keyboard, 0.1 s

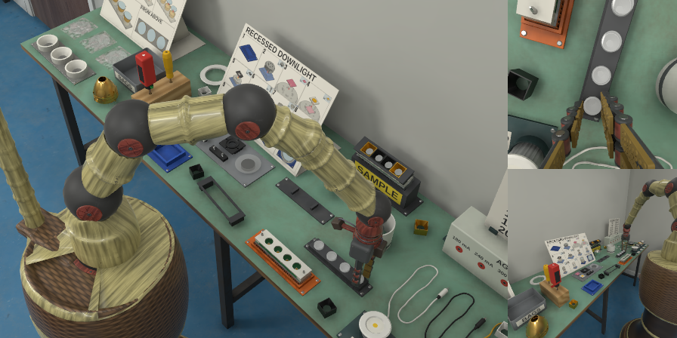R 261 1443 931, 0 100 0, 51 0 86, 26. Base. Camera 2287, -1 74 67, 100 1 0

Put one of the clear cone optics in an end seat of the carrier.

> a2 r12 w1 x3
